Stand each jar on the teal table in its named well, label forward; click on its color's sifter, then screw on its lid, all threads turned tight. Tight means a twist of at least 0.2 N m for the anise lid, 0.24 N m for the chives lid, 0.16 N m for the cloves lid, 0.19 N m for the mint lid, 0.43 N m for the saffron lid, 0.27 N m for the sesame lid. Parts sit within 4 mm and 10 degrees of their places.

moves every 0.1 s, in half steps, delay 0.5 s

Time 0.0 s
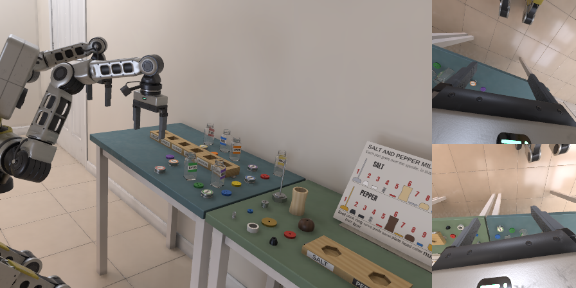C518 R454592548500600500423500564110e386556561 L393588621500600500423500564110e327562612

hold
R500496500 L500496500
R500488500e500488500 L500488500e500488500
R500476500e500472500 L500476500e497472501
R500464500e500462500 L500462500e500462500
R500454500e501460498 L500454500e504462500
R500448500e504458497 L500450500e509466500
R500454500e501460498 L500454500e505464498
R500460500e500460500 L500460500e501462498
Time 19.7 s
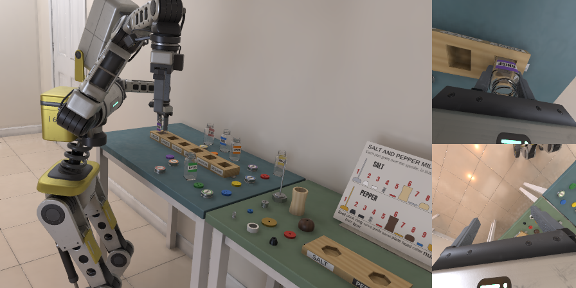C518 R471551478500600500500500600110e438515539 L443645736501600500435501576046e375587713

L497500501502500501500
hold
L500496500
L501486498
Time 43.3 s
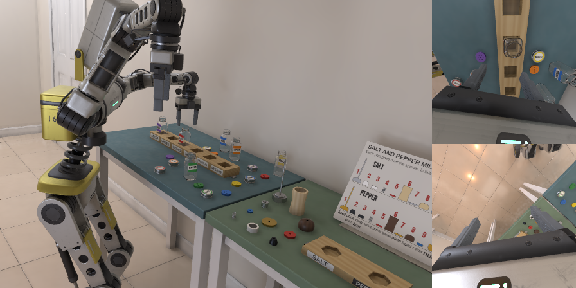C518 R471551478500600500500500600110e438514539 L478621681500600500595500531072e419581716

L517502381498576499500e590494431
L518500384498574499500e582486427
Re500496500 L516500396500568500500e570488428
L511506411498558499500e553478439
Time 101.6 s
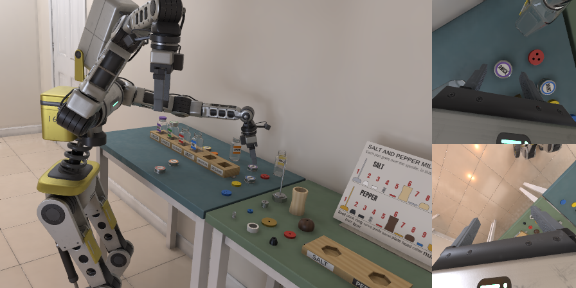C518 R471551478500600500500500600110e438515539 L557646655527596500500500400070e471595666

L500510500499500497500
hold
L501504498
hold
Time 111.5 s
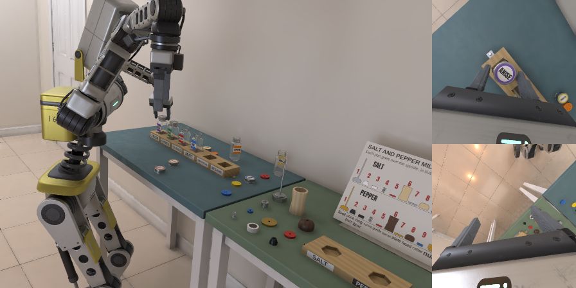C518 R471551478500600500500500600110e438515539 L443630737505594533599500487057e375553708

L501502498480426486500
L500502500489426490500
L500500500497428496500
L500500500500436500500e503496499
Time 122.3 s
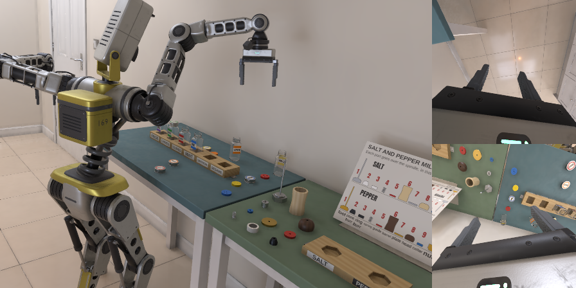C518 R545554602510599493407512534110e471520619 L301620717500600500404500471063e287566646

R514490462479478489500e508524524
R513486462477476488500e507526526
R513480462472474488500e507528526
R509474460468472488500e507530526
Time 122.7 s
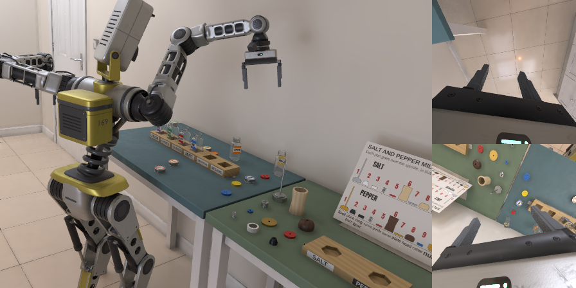C518 R549554595520597487404522517110e473524624 L301620717500600500404500471063e287566646

R506468461465472489500e505530525
R504462462462472490500e507532526
R500458464460472491500e507536526
R496452467454472493500e507540526
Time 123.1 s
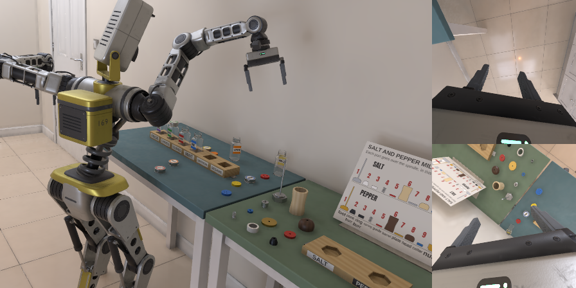C518 R552551587532592475405531495110e474529630 L301620717500600500404500471063e287566646

R491446469448474496500e509544527
R486442470443478498500e511550528
R479440471435482501500e515560528
R471442477429490507500e522574527
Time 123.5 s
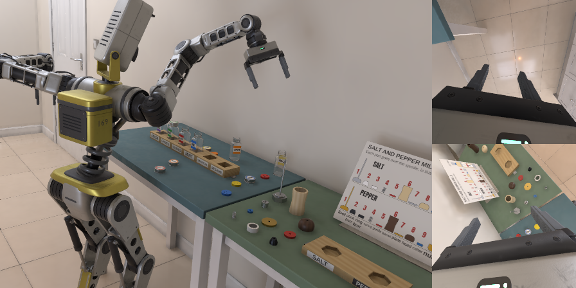C518 R553544578546579460412534466110e476536635 L301620717500600500404500471063e287566646

R467450481428500513500e531584522
R467462486431510517500e540590514
R468472488437520518500e545596505
R465478494441526515500e547602495
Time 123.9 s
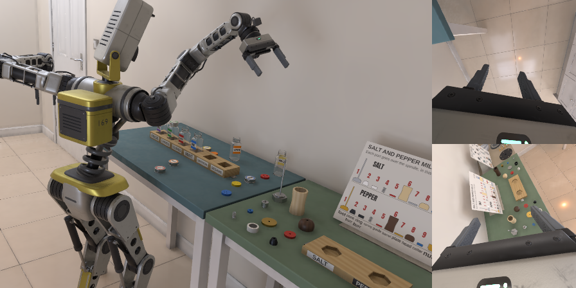C518 R551531571557557441422516440110e478547641 L301620717500600500404500471063e287566646

R463476502443532512500e551604483 Le500498500
R459468511444536505500e554604469
R454454524442540491500e560604452
R453438541437538473500e567596433
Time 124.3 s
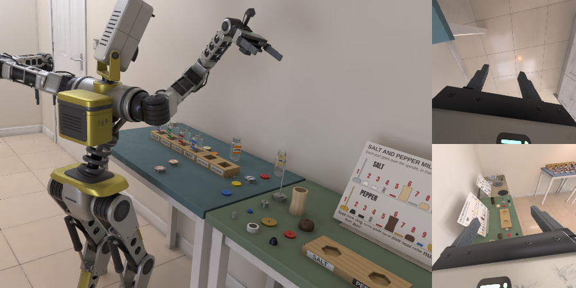C518 R543521567551525418421475443110e486567644 L301620717500600500404500471063e287566646

R457428559434530458500
R467426571433520451500
R481430582430508452500
R499436596424500460500e557528401
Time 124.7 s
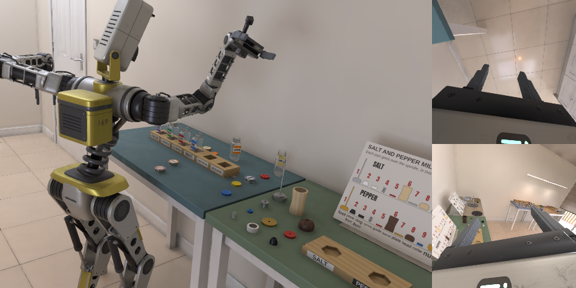C518 R534514569528487405414453481110e498590638 L301620717500600500404500471063e287566646

R513446607418496472500e549518399
R523460615415498482500e542512394
R522478612420508491500e539498392
R511492606426526492500e532488393
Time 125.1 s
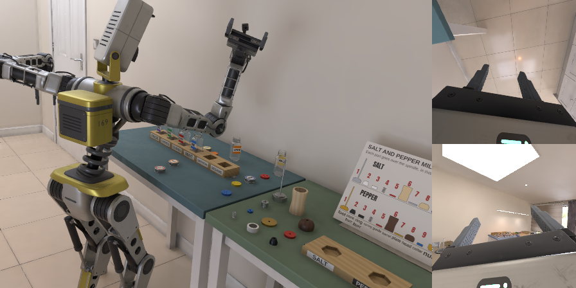C518 R526499583496438422403484517110e513604618 L301620717500600500404500471063e287566646

R488504599436546481500e527472397
R466518590449562468500e521462405
R452532581461568453500e513462421
R449544575469564446500e507464441
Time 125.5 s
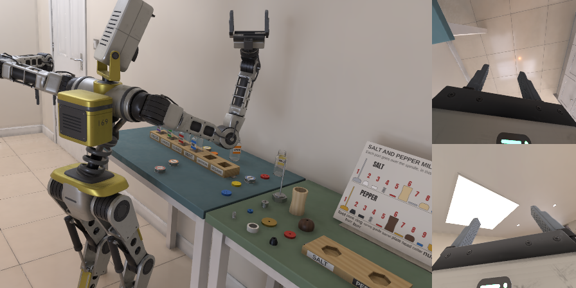C518 R529488607481406472402515516110e523606595 L301620717500600500404500471063e287566646

R457554577474558444500e505472460
R469564580476552445500e504474470
R481572582477546448500e503478481
R489582584475540452500e502486492
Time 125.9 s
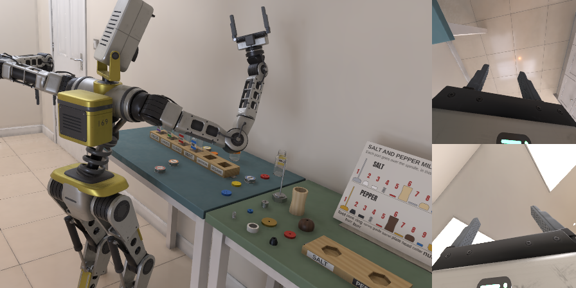C518 R525491629465410526418542539110e527599575 L301620717500600500404500471063e287566646

R496592588471534454500e503486499
R500602589468528457500e503486504
R501612588464522460500e503488508
R494624587461516462500e504488515
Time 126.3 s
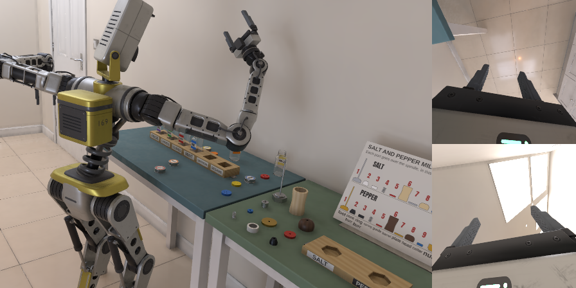C518 R517504646451436560464577553110e528593569 L301620717500600500404500471063e287566646

R487630579455510464500e504486522
R480626562453502469500e504484527
R476618544452498476500e504482524
R475606528452496480500e504474524
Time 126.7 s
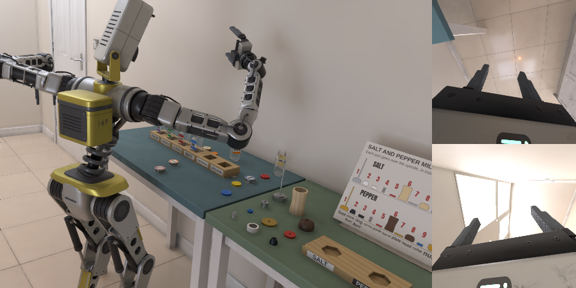C518 R516525666452470582506593537110e529591570 L301620717500600500404500471063e287566646

R475596514453494483500e503476521
R477588502454494486500e503472521
R481580493453496487500e502470519
R488570485455498486500e501472521
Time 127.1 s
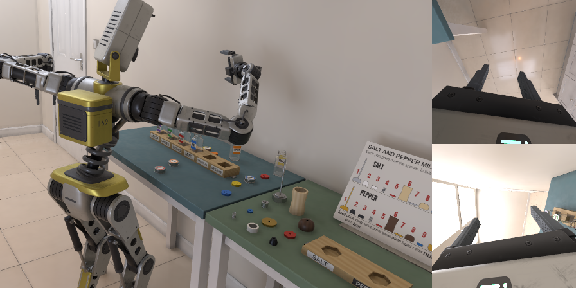C518 R513554682454511588531595504110e529588575 L301620717500600500404500471063e287566646

R495564479455500486500e500472518 Le500498500
R501560476458502486500e498470517
R507554472461504485500e498472513
R511546470461506485500e497472514
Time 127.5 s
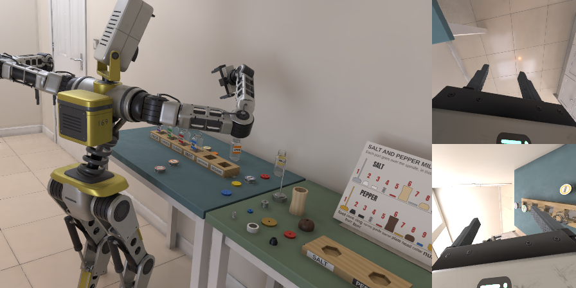C518 R507575684454547575543586472110e530582580 L301620717500600500404500471063e287566646

R516538468462508486500e497474510
R522534466467510486500e497474505
R522528466470510485500e497478505
R522522466472510484500e496476507
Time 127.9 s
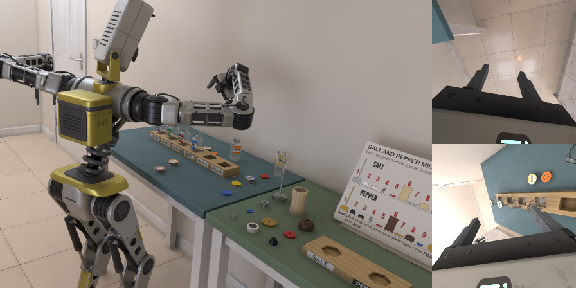C518 R507589679461574555551567446110e530576583 L301620717500600500404500471063e287566646

R523518467474510485500e496478503
R524514470476510486500e496478504
R523510471478510487500e496480504
R521506472479510487500e496484503
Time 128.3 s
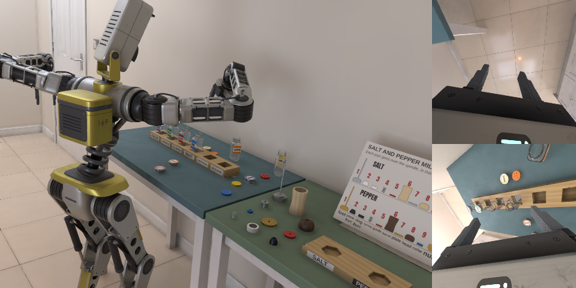C518 R511597672474590535553544427110e529570585 L301620717500600500404500471063e287566646

R520504474483510489500e497486501
R518502478485508490500e497486501
R516500481488508492500e497488501
R513500484490506493500e497490501
